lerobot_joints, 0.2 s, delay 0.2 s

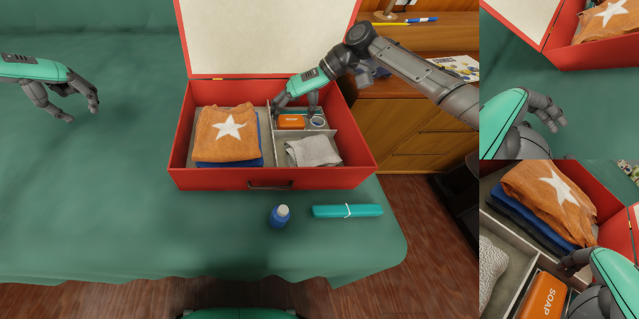R joints 103 30 -72 50 109 -77 -75, 710 -158 53, 0 0 -100, 1 100 0, 86, tips 15 -3 125, 24 98 125, 7 97 125, -10 40 61, -22 40 55. L joints 85 75 -49 93 102 -68 -34, 618 359 148, 0 0 -100, -69 73 0, 34, tips 15 -23 125, 24 -71 125, 7 -72 126, -10 -40 66, -22 -39 59. Torso joints 22. Base. Head 0 27. Camera 295 0 436, 56 0 -83, 0 -100 0
{"right_j1.pos": 102.6, "right_j2.pos": 29.7, "right_j3.pos": -72.5, "right_j4.pos": 50.3, "right_j5.pos": 109.1, "right_j6.pos": -76.9, "right_j7.pos": -75.3, "right_grip.pos": 89, "right_thumb_x.pos": 14.5, "right_thumb_y.pos": -3.1, "right_thumb_z.pos": 124.5, "right_index_x.pos": 24.1, "right_index_y.pos": 97.6, "right_index_z.pos": 125.1, "right_middle_x.pos": 6.5, "right_middle_y.pos": 97.3, "right_middle_z.pos": 125.4, "right_ring_x.pos": -10.0, "right_ring_y.pos": 40.4, "right_ring_z.pos": 61.2, "right_little_x.pos": -21.8, "right_little_y.pos": 40.0, "right_little_z.pos": 54.6, "left_j1.pos": 85.2, "left_j2.pos": 75.3, "left_j3.pos": -48.8, "left_j4.pos": 93.5, "left_j5.pos": 102.4, "left_j6.pos": -67.6, "left_j7.pos": -34.5, "left_grip.pos": 35, "left_thumb_x.pos": 14.6, "left_thumb_y.pos": -22.9, "left_thumb_z.pos": 124.6, "left_index_x.pos": 23.9, "left_index_y.pos": -71.2, "left_index_z.pos": 125.2, "left_middle_x.pos": 6.6, "left_middle_y.pos": -71.7, "left_middle_z.pos": 125.5, "left_ring_x.pos": -10.2, "left_ring_y.pos": -40.4, "left_ring_z.pos": 65.7, "left_little_x.pos": -21.6, "left_little_y.pos": -39.0, "left_little_z.pos": 59.1, "t1.pos": 21.6, "forward.pos": 0.0, "left.pos": 0.0, "turn_left.pos": 0.0, "pan.pos": -0.1, "tilt.pos": 27.4}

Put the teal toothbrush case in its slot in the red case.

{"right_j1.pos": 102.9, "right_j2.pos": 29.9, "right_j3.pos": -72.3, "right_j4.pos": 50.6, "right_j5.pos": 109.0, "right_j6.pos": -77.3, "right_j7.pos": -75.0, "right_grip.pos": 88, "right_thumb_x.pos": 14.7, "right_thumb_y.pos": -2.6, "right_thumb_z.pos": 124.6, "right_index_x.pos": 24.1, "right_index_y.pos": 95.6, "right_index_z.pos": 125.1, "right_middle_x.pos": 6.5, "right_middle_y.pos": 95.7, "right_middle_z.pos": 125.3, "right_ring_x.pos": -9.9, "right_ring_y.pos": 40.4, "right_ring_z.pos": 65.4, "right_little_x.pos": -21.2, "right_little_y.pos": 38.8, "right_little_z.pos": 58.9, "left_j1.pos": 85.2, "left_j2.pos": 75.3, "left_j3.pos": -48.9, "left_j4.pos": 93.5, "left_j5.pos": 102.4, "left_j6.pos": -67.6, "left_j7.pos": -34.5, "left_grip.pos": 35, "left_thumb_x.pos": 14.8, "left_thumb_y.pos": -22.6, "left_thumb_z.pos": 124.6, "left_index_x.pos": 23.8, "left_index_y.pos": -71.2, "left_index_z.pos": 125.2, "left_middle_x.pos": 6.6, "left_middle_y.pos": -71.7, "left_middle_z.pos": 125.5, "left_ring_x.pos": -10.3, "left_ring_y.pos": -40.5, "left_ring_z.pos": 64.8, "left_little_x.pos": -21.4, "left_little_y.pos": -39.0, "left_little_z.pos": 59.2, "t1.pos": 21.6, "forward.pos": -0.1, "left.pos": 0.3, "turn_left.pos": 0.0, "pan.pos": -0.1, "tilt.pos": 27.4}
